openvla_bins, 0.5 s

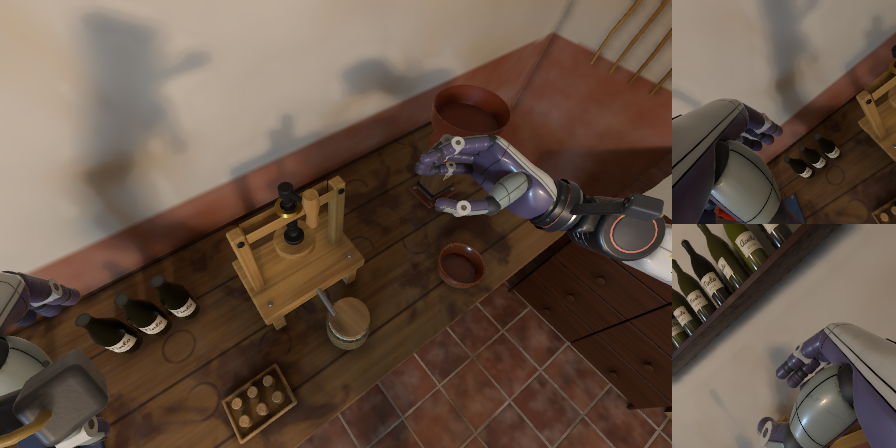R 121 -51 383, -96 25 -10, -27 -94 23, 42, tips 15 19 122, 21 76 123, 4 76 123, -12 77 120, -28 78 107. L -202 103 250, -1 55 84, 57 69 -45, 93, tips 15 10 122, 21 -103 119, 4 -105 123, -13 -106 119, -28 -102 98. Camera 1648, 1 -55 -84

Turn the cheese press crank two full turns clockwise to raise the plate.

90 139 164 103 149 166 116 128 128 128 128 128 128 128 128 128 128 128 128 128 128 128 126 129 127 128 128 128 255 128 128 128 128 128 128 128 128 128 128 128 128 128 128 128
